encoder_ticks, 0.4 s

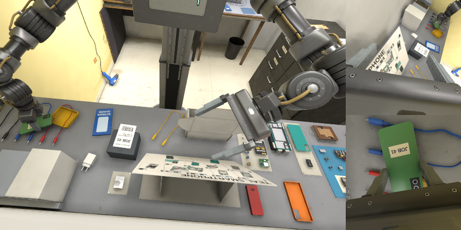R joints 37 50 -38 57 -69 -37 -43, 502 -588 894, 8 -17 -98, -89 -46 0, 70. L joints 65 39 -44 95 -69 4 -109, 617 142 1244, 28 -77 -57, -92 -39 7, 110. Torso joints 930. Base. Camera 807 55 1584, -55 -1 -83, -13 99 7
2471,2620,1619,2696,1263,1624,1553,70,2787,2487,1546,3124,1261,2089,808,110,930,0,0,2048

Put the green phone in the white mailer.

2449,2668,1639,2868,1183,1632,1590,66,2787,2487,1546,3124,1261,2089,808,110,930,0,0,2048
